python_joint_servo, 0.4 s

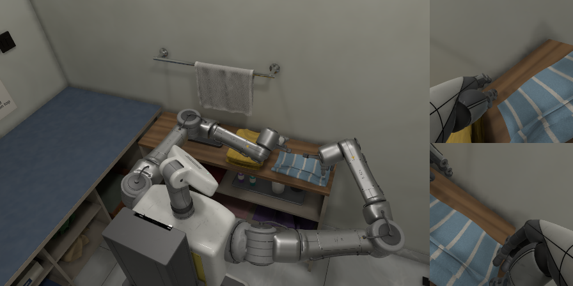R joints 48 70 -31 103 -118 77 -144, 634 -320 63, 0 0 -100, 100 2 0, 17, tips 16 34 134, 25 67 136, 7 67 135, -11 67 132. L joints 90 23 -80 103 53 -90 101, 630 -114 63, 0 0 -100, -100 -3 0, 40, tips 30 -104 102, 29 -154 105, 4 -166 110, -19 -155 107. Torso joints 497. Base. Camera -397 -423 1161, 62 39 -68, 46 -89 -9
right.servo_j([0.837, 1.218, -0.534, 1.804, -2.053, 1.340, -2.505])
right.gripper.move(0.017)
right.move_thumb(0.016, 0.034, 0.134)
right.move_index(0.025, 0.067, 0.136)
right.move_middle(0.007, 0.067, 0.135)
right.move_ring(-0.011, 0.067, 0.132)
left.servo_j([1.563, 0.406, -1.390, 1.802, 0.927, -1.564, 1.767])
left.gripper.move(0.040)
left.move_thumb(0.030, -0.104, 0.102)
left.move_index(0.029, -0.154, 0.105)
left.move_middle(0.004, -0.166, 0.110)
left.move_ring(-0.019, -0.155, 0.107)
torso.move(0.497)
base.move(0.000, 0.000, 0.000)

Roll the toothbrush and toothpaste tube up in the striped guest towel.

right.servo_j([0.782, 1.312, -0.488, 1.807, -1.974, 1.296, -2.564])
right.move_thumb(0.015, 0.034, 0.135)
right.move_index(0.024, 0.067, 0.136)
right.move_middle(0.007, 0.067, 0.136)
left.servo_j([1.527, 0.397, -1.408, 1.863, 0.782, -1.521, 1.906])
left.gripper.move(0.039)
left.move_thumb(0.030, -0.105, 0.101)
left.move_index(0.028, -0.154, 0.105)
left.move_middle(0.005, -0.166, 0.111)
left.move_ring(-0.019, -0.157, 0.105)
